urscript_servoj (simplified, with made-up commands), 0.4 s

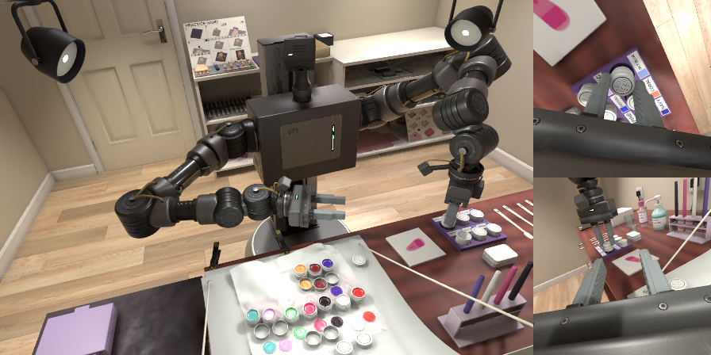R joints 81 55 -86 137 0 -19 -95, 479 -63 101, 45 89 0, 89 -45 -2, 44. L joints 131 21 -123 95 -71 36 22, 542 213 43, 0 0 -100, -69 73 1, 30. Torso joints 397. Base. Camera 1029 -355 623, -81 17 -57, 26 96 -8
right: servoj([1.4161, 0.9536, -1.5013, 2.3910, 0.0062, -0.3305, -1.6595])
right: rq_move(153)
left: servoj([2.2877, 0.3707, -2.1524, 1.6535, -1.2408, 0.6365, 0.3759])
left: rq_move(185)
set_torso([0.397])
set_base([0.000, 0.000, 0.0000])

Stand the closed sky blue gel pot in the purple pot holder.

left: servoj([2.2639, 0.3810, -2.1468, 1.6747, -1.2276, 0.6043, 0.3963])
left: rq_move(162)
set_base([0.000, 0.000, 0.0002])
